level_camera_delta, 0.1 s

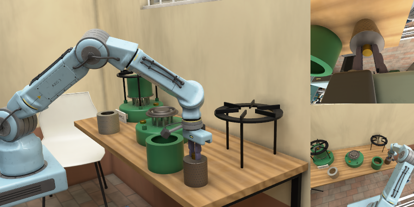R 95 435 1045, 0 100 0, 51 0 -86, 21. Base. Camera 533, -2 24 97, 100 7 0

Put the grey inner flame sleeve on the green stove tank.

R500498500500500500479
